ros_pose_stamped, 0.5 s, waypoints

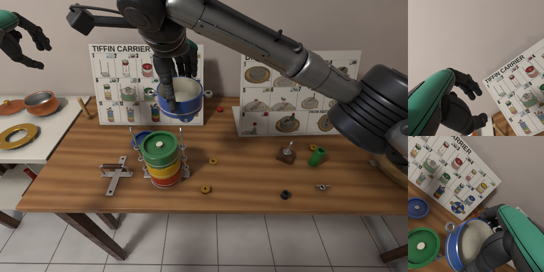R 483 65 303, 0 -7 -100, 100 1 0, 94, tips 15 -12 123, 20 97 126, 4 99 125, -12 96 122, -28 92 108. L 556 378 350, 52 -1 -85, -85 0 -52, 32, tips 15 -23 124, 24 -70 125, 6 -70 125, -10 -40 66, -21 -39 60. Base. Head 0 42. Camera 112 2 541, 70 0 -72, 0 -100 0
right_pose: {position: {x: 0.4830, y: 0.0647, z: 0.3031}, orientation: {x: 0.703, y: 0.711, z: -0.025, w: 0.027}}
right_gripper: {position: 0.0944}
right_thumb: {thumb_x: 0.0152, thumb_y: -0.0118, thumb_z: 0.1231}
right_index: {index_x: 0.0204, index_y: 0.0965, index_z: 0.1256}
right_middle: {middle_x: 0.0038, middle_y: 0.0987, middle_z: 0.1252}
right_ring: {ring_x: -0.0123, ring_y: 0.0961, ring_z: 0.1218}
right_little: {little_x: -0.0276, little_y: 0.0917, little_z: 0.1083}
left_pose: {position: {x: 0.5561, y: 0.3776, z: 0.3503}, orientation: {x: -0.680, y: 0.682, z: -0.193, w: 0.189}}
left_gripper: {position: 0.0319}
left_thumb: {thumb_x: 0.0148, thumb_y: -0.0234, thumb_z: 0.1244}
left_index: {index_x: 0.0240, index_y: -0.0702, index_z: 0.1251}
left_middle: {middle_x: 0.0061, middle_y: -0.0705, middle_z: 0.1251}
left_ring: {ring_x: -0.0097, ring_y: -0.0403, ring_z: 0.0661}
left_little: {little_x: -0.0209, little_y: -0.0389, little_z: 0.0600}
base: {forward: 0.0000, left: 0.0000, turn_left: 0.000}
head: {pan: -0.001, tilt: 0.734}

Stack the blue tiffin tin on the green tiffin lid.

right_pose: {position: {x: 0.4829, y: 0.0628, z: 0.3037}, orientation: {x: 0.703, y: 0.711, z: -0.025, w: 0.027}}
right_gripper: {position: 0.0793}
right_thumb: {thumb_x: 0.0132, thumb_y: 0.0083, thumb_z: 0.1272}
right_index: {index_x: 0.0200, index_y: 0.0894, index_z: 0.1266}
right_middle: {middle_x: 0.0040, middle_y: 0.0858, middle_z: 0.1250}
right_ring: {ring_x: -0.0122, ring_y: 0.0912, ring_z: 0.1226}
left_pose: {position: {x: 0.5560, y: 0.3756, z: 0.3512}, orientation: {x: -0.679, y: 0.683, z: -0.193, w: 0.189}}
left_gripper: {position: 0.0321}
left_thumb: {thumb_x: 0.0149, thumb_y: -0.0228, thumb_z: 0.1243}
left_middle: {middle_x: 0.0061, middle_y: -0.0708, middle_z: 0.1252}
left_ring: {ring_x: -0.0098, ring_y: -0.0400, ring_z: 0.0655}
left_little: {little_x: -0.0210, little_y: -0.0393, little_z: 0.0596}
base: {forward: -0.0137, left: 0.0545, turn_left: 0.000}
